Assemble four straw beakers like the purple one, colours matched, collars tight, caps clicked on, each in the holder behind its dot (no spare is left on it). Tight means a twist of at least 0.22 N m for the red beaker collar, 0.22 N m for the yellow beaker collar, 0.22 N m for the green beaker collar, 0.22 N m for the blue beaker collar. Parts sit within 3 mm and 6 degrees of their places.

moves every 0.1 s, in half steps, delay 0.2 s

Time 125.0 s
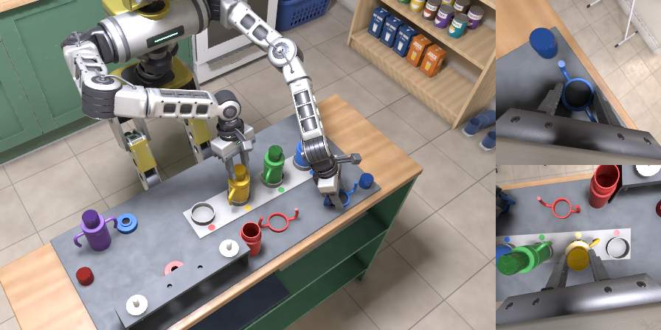C552 R503761449517596480428499431037e425692447 L578791451545589492481500402058e533718521

R499524498e506504501 L500482500
R499528498e506506501 L500460500498500501500
Re504510499 L494426499493502508500
R499526498 L487396500487506516500
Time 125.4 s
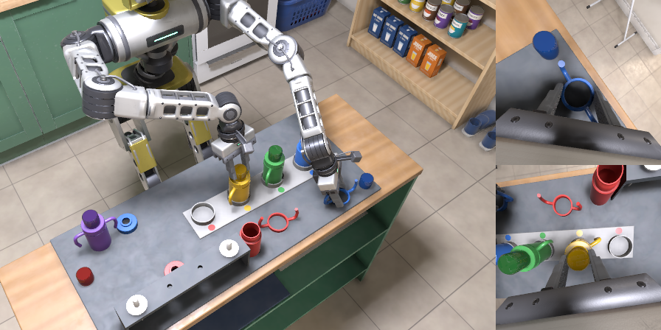C552 R504762450517597482428500431037e425692447 L578787452545589491481500402058e534717521

R499514498 L478378502477514526500
R499502498501498502500 L465376504466520534500
R500498500501488502500 L459394507457524539500
R501496502500480500500 L455416507453526540500
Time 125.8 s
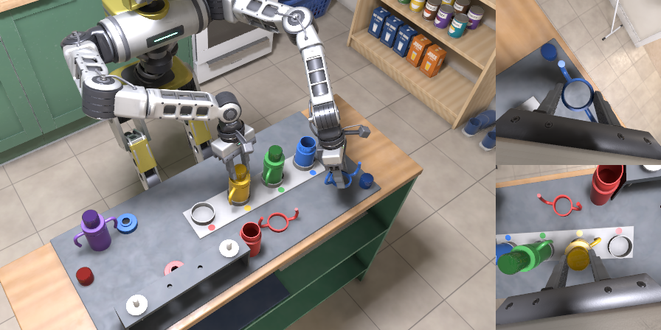C552 R504762450518597482428500431037e425692447 L575768452535592479476487404058e542701532

R501498502500484500500 L452434507453524540500
R500502500 L453442509451524538500
R502502499500498500500 L456446509447524536500
L457444511446522535500
